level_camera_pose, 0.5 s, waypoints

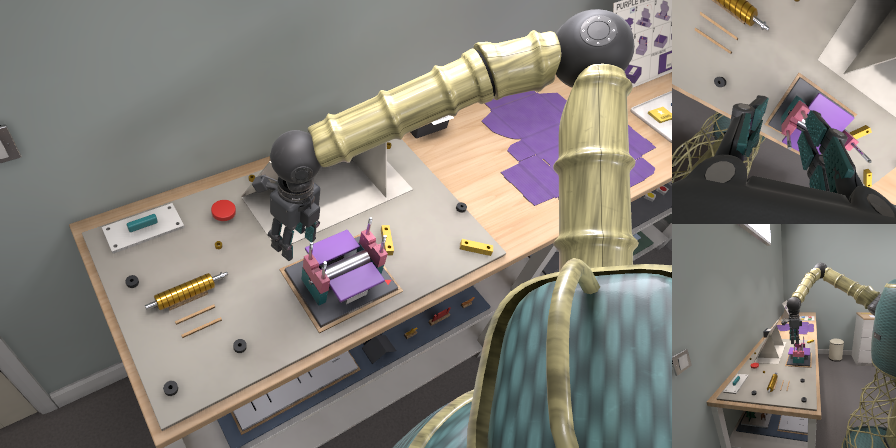R 0 872 657, 1 100 2, 67 -3 74, 52. Base. Camera 1097, 8 78 62, 100 -10 0
R500718414501600502567497574052 B500500500

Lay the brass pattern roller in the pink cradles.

R483722413500600502535498593052
